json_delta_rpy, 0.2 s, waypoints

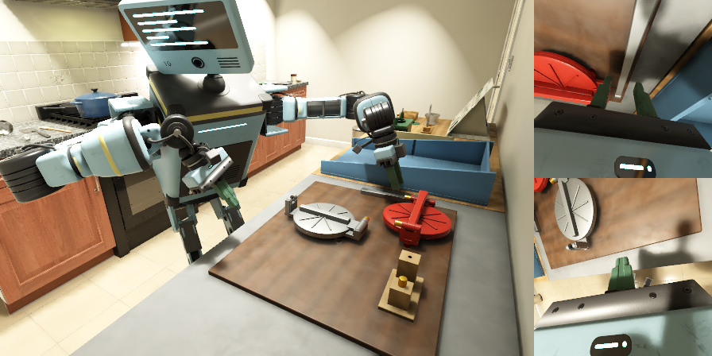R 460 -123 114, 25 45 -86, 38 -86 -34, 0. L 567 372 70, 35 15 -93, -39 92 0, 40. Base. Camera 1063 -402 452, -78 49 -39, 54 84 -3

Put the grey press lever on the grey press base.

{"right": {"position": {"x": 0.0, "y": 0.1, "z": 0.0}, "rotation": {"roll": 0.0, "pitch": 0.0, "yaw": 0.1}}, "left": {"position": {"x": -1.3, "y": 1.1, "z": -22.3}, "rotation": {"roll": 0.0, "pitch": 0.4, "yaw": 0.0}}}
